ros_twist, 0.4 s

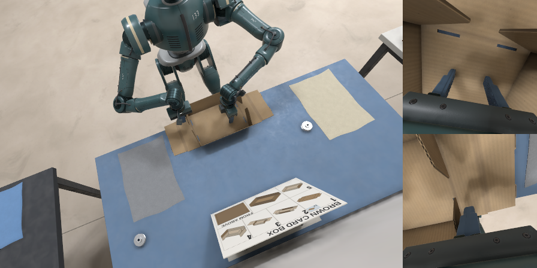R 385 -170 833, 0 1 -100, -5 -100 -1, 0. L 450 56 795, 0 -1 -100, 100 -4 0, 60. Base. Camera 945 -194 1776, -43 7 -90, 40 91 -11

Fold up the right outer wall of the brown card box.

right_twist: {linear: {x: -0.052, y: -0.046, z: 0.002}, angular: {x: 0.21, y: -0.05, z: -0.03}}
right_gripper: {position: 0.000}
left_twist: {linear: {x: 0.000, y: 0.000, z: 0.000}, angular: {x: 0.00, y: 0.00, z: 0.00}}
left_gripper: {position: 0.060}
cmd_vel: {linear: {x: 0.000, y: 0.000}, angular: {z: 0.000}}
